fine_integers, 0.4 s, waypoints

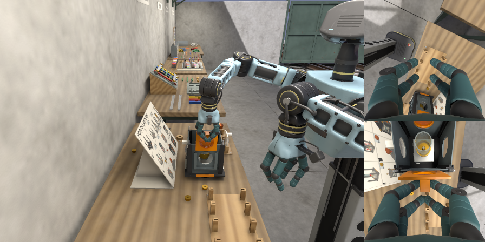R 487 -77 233, 0 -16 -99, -100 0 0, 12, tips 19 -13 130, 19 15 131, -19 5 130, -19 -5 130. L 325 294 296, 0 0 -100, 93 37 0, 22, tips 19 19 131, 19 -19 131, -19 -19 131, -19 19 131. Base. Camera 569 807 676, 2 -92 -39, -100 -3 0
48748,-7727,23280,21321,-21378,1748,1199,1859,-1298,13009,1857,1521,13057,-1857,480,13028,-1857,-543,13022,32487,29352,29564,-17566,-26008,29,2160,1854,1859,13142,1857,-1921,13083,-1857,-1926,13106,-1857,1908,13087,0,0,0

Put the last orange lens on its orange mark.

48681,-7901,21989,20990,-21054,2394,0,1863,155,12341,1857,-852,11902,-1857,-1661,11704,-1857,1620,11723,32470,29203,29610,-17567,-26007,26,2199,1854,1854,13145,1857,-1921,13091,-1857,-1958,13105,-1857,1982,13091,9,-23,-1
